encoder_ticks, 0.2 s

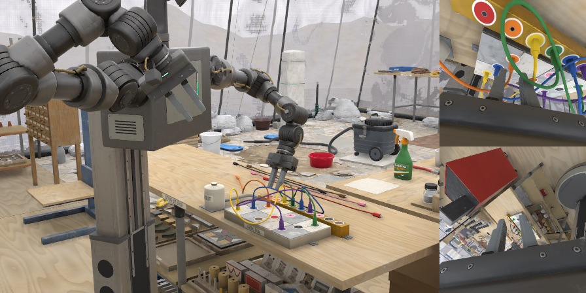R joints 146 85 -96 138 -79 36 34, 358 -361 502, 37 47 -80, -70 -42 -57, 24. L joints 6 82 -38 112 -61 12 5, 261 423 106, -14 -51 -85, 96 -26 0, 24. Torso joints 911. Base. Camera 882 -1325 659, -42 88 -21, 90 43 -2
3708,3018,952,3616,1147,2453,2430,24,2120,2976,1618,3323,1359,2189,2109,24,911,0,0,2048

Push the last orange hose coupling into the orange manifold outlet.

3708,3019,952,3616,1146,2453,2429,24,2130,3084,1640,3398,1349,2221,2192,24,911,0,0,2048
